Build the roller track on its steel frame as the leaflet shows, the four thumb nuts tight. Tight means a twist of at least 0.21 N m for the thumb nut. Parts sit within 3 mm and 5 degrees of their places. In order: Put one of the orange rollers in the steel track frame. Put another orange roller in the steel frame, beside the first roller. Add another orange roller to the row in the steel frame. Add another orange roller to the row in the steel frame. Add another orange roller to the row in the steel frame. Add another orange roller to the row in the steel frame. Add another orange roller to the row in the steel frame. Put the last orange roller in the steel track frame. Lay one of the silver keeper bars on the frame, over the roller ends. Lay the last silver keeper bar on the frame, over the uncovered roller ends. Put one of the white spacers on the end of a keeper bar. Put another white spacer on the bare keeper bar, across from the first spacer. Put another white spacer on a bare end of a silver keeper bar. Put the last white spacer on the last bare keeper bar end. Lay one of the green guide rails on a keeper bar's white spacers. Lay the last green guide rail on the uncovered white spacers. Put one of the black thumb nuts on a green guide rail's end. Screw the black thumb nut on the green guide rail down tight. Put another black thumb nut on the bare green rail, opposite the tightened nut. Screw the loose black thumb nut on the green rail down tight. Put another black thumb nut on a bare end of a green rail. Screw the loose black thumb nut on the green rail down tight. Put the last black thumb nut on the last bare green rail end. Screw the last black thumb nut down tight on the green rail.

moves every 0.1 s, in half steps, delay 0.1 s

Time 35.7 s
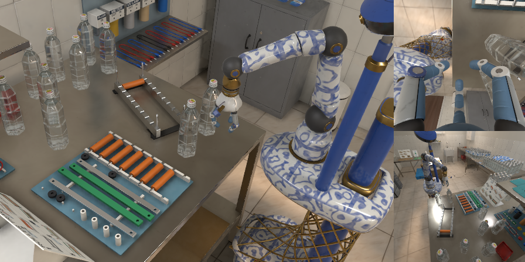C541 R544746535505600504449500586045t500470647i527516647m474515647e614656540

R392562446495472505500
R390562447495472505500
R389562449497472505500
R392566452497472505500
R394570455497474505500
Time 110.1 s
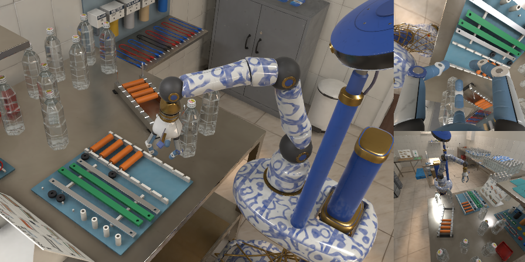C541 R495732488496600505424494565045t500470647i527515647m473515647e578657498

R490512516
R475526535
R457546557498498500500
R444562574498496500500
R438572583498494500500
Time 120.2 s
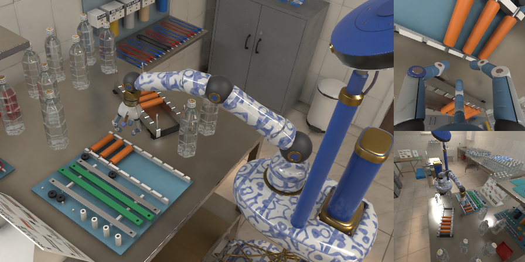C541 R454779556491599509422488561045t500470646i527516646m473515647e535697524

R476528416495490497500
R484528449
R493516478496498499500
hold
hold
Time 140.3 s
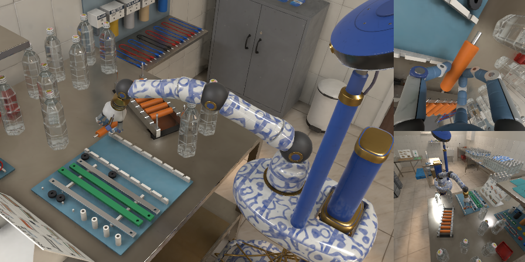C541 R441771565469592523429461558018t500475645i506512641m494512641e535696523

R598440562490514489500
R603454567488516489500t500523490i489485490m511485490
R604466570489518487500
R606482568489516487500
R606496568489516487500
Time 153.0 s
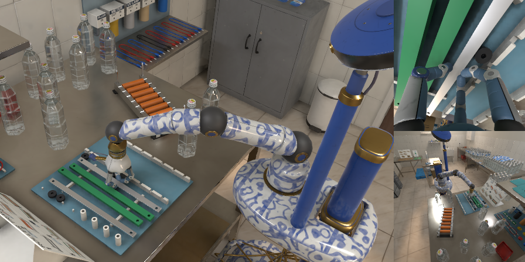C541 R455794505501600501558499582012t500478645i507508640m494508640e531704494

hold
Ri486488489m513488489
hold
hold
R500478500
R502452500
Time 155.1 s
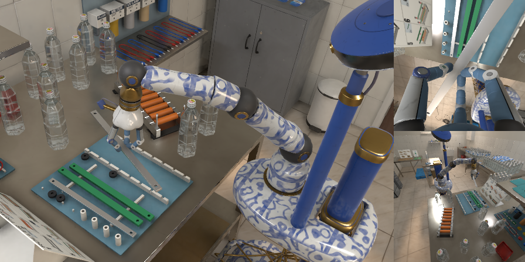C541 R467717473492599494581510558011t500478646i506508641m494508641e550678486

hold
hold
hold
hold
R500498500 B500497500
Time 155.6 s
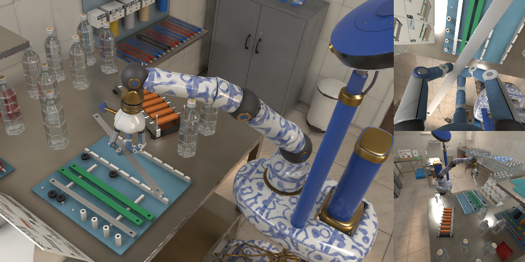C541 R467717471492599493581510558011t500478646i506508641m494508641e550678485

B500492500
B499486500
B498481500
B498475500
B498469500
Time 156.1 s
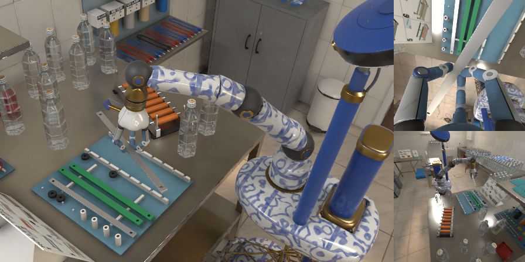C541 R471717475492599493581510558011t500478646i506508641m494508641e553678490

B498464500
B498460500
B497455501
B497450501
B496446500
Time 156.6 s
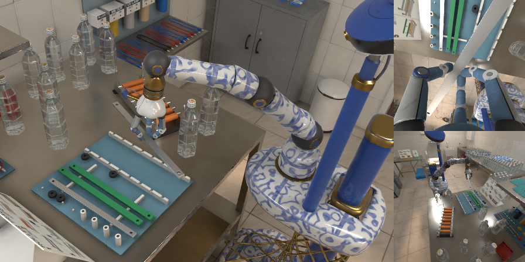C541 R483717490492599493581510558011t500478646i506508641m494508641e565678505

B496443500
B496441500
B496438501
B496438501
B496435500
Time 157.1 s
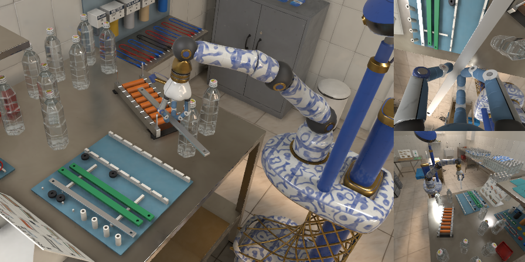C541 R502717515492599493581510558011t500478646i506508641m494508641e584678529

B496434500
B496435500
B496434501
B496435501
B496438500
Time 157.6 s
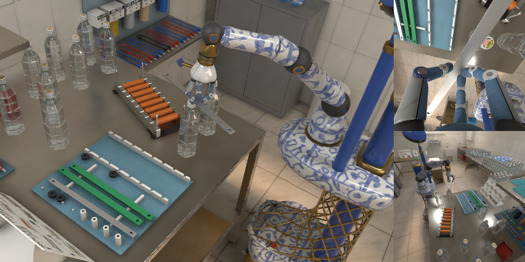C541 R526717545492599493581510558011t500478646i506508641m494508641e610678562

B496440500
B496441500
B496444500
B497447501
B497452501
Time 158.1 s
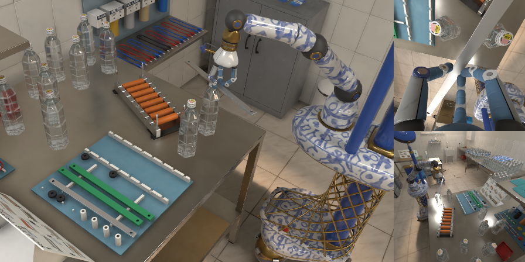C541 R545717569492599493581510558011t500478646i506508641m494508641e629678587

B497456500
B497460500
B498465500
B498471500
B498476500
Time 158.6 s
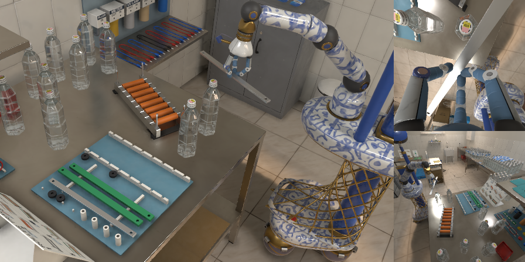C541 R558717586492599493581510558011t500478646i506508641m494508641e641678603

B499481500
B500487500
B500493500
B501498500
B504500500
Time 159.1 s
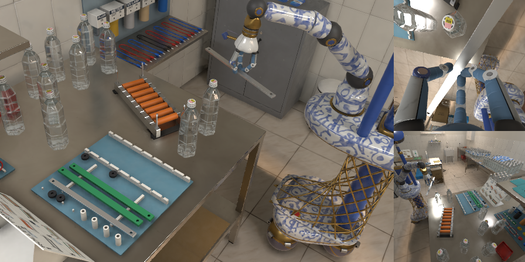C541 R562717592492599493581510558011t500478646i506508641m494508641e645678607

B510501500
B516501500
B521501500
B526501500
B530502499
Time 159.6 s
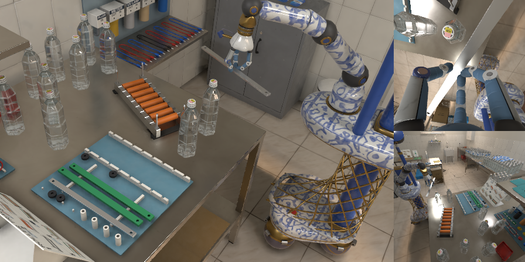C541 R557717595492599493581510558011t500478646i506508641m494508641e639678611

B534502499
B537501500
B542501500
B543502499
B545502499
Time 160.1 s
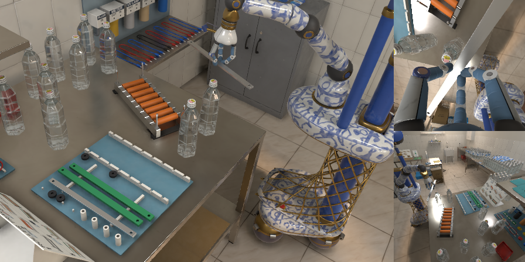C541 R541717606492599493581510558011t500478646i506508641m494508641e623678621

B546502500
B546502500
B547502499
B545502499
B544502499
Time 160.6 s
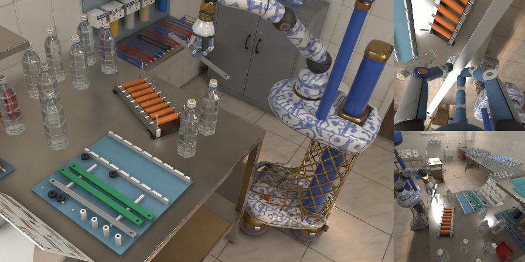C541 R518717620492599493581510558011t500478646i506508641m494508641e598678636

B541502499
B540502500
B536501500
B532501500
B528501500
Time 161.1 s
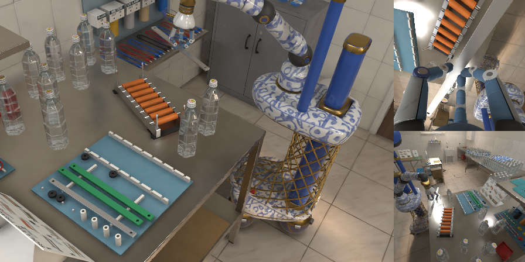C541 R500717632492599493581510558011t500478646i506508641m494508641e581678647

B522501499
B518501499
B513500500
B507500500
hold
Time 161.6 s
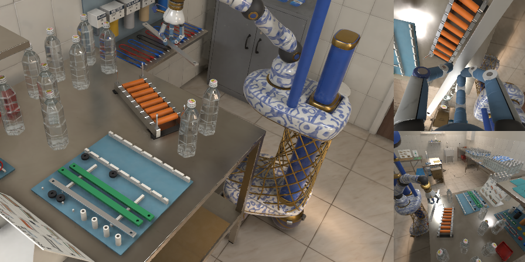C541 R491717637492599493581510558011t500478646i506508641m494508641e574678651

hold
hold
hold
R500518502
R500540502
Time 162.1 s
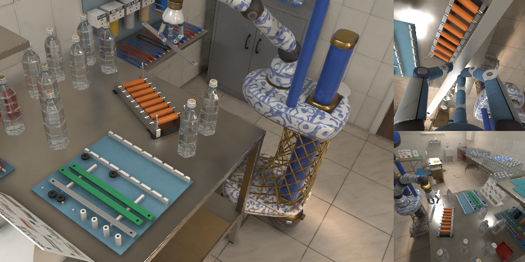C541 R491717637492599493581510557011t500478646i506508641m494508641e574678652

R499568504
R499592506500502500500
R499608506
R496614507500502502500
R499612506
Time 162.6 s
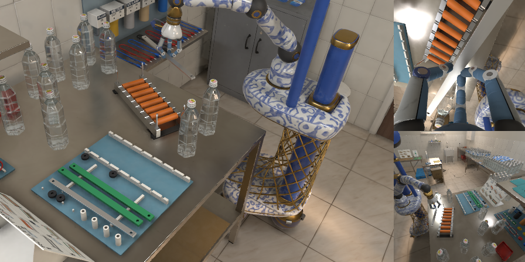C541 R491737638493599493582510557011t500478646i506508641m494508641e577676650

R499600506500502502500
R499576504
R500550502
R501524502
hold
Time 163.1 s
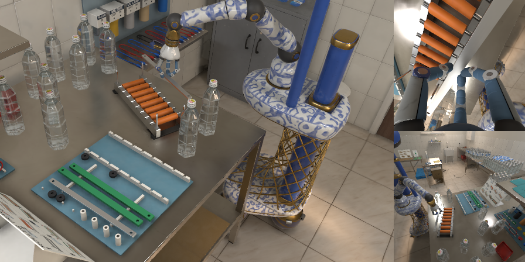C541 R490761639492599493582511556011t500478646i506508641m494508641e575679648

hold
hold
R500498500
hold
R500498500
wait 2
R495508497499500504500
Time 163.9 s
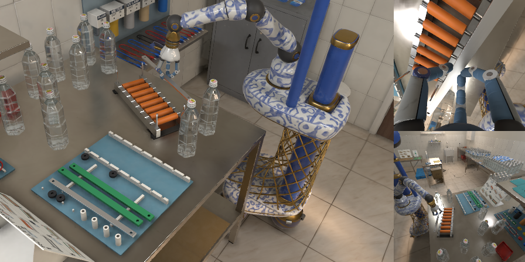C541 R490762639491599493582511556011t500478646i506508641m494508641e575679648

R489516493498502508500
R485518492496502507500
R487516493496502507500
R493510496
hold
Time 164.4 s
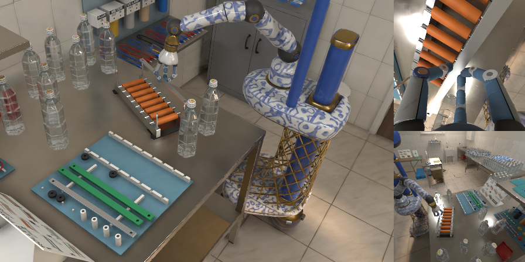C541 R487766638486599491582517554011t500478646i506508641m494508641e574680647

hold
hold
hold
R502502500
R502506500
R500508500
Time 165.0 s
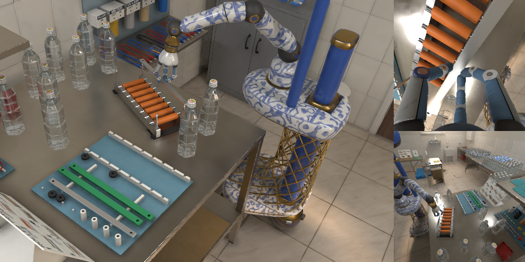C541 R487767638486599491582517554011t500478646i506508641m494508641e574680647

R500506500
R500506502
R501506502
R503504503
R504502501
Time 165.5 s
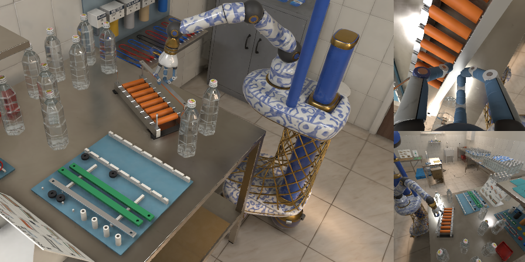C541 R487769638486599491582517555011t500478646i506508641m494508641e574680647

R500502500
R498504500
R496502499
R496502499
hold
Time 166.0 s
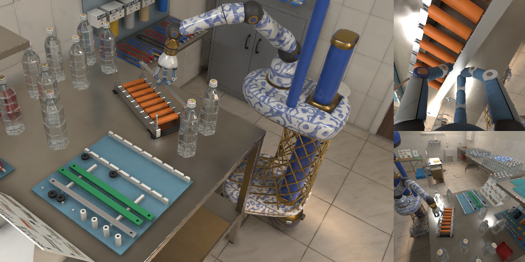C541 R487770638486599491582517555011t500478646i506508641m494508641e573681647

R498500501
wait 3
R500500500
R502500499
R504502499
R504502499
R504504499
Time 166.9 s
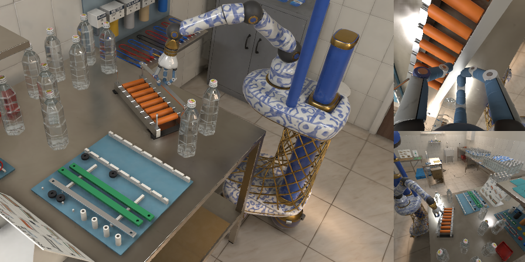C541 R487771638486599491582517554011t500478646i506508641m494508641e573681647

R504504501
R502504500
R500504500
R498506500
R500506500
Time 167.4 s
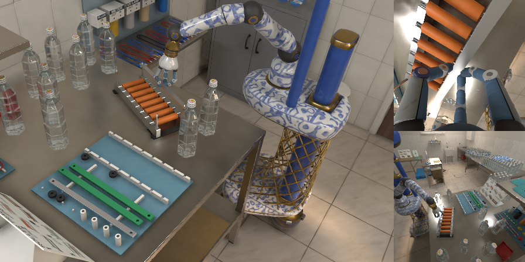C541 R488772638486599491582517555011t500478646i506508641m495508641e573681646

R500504500
hold
hold
hold
R501516502496500507500
R503534503493500513500
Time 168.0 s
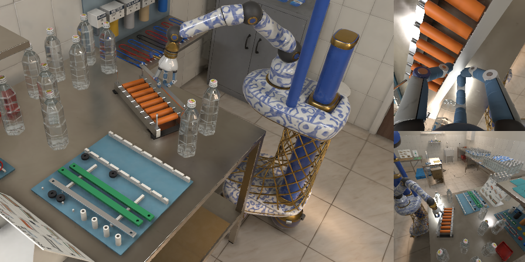C541 R487774637485598491582518554011t500478646i506508641m495508641e573681647

R503546503494500509500
R502552500497500505500
R500546502
R500530500
R502514500
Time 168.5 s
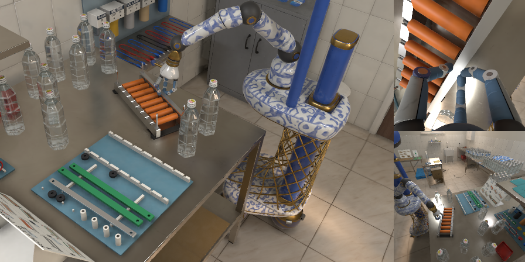C541 R488786638479597487581524554011t500478646i506508641m495508641e571683647

R502504500
hold
Ri487489491m512488491
R500504500t500517492i490491493m509491493
Rt500506498i496497498m503497498
R500506500t500499500i501500500m499500500
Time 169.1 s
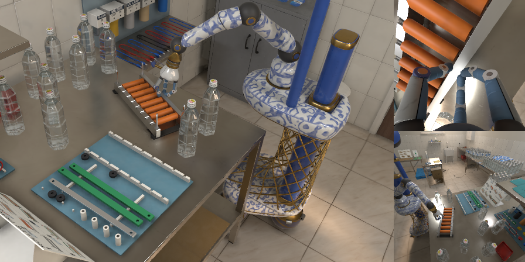C541 R488787638479597487581525554011t500478646i506507640m495508640e571683647

Ri501501500m499501500
Rt500499499i502501500m498501500
R500502500t500499499i503502501m498502501
R500498500t500495499i509505503m491505503
R500482500t500491500i518508506m481508506
